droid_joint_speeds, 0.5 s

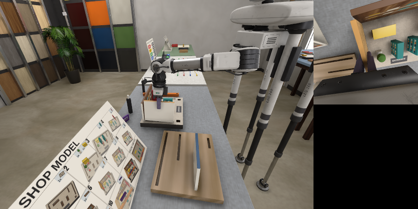R joints -57 107 97 95 74 80 -16, 778 88 137, 4 -2 -100, -34 -94 0, 10. Torso joints 669. Base. Camera 909 786 549, -14 -86 -49, -98 19 -5

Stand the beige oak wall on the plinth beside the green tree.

[0.01, -0.01, 0.02, 0.00, 0.01, 0.00, 0.00, 0.94, 0.000, 0.000, 0.000, 0.000]
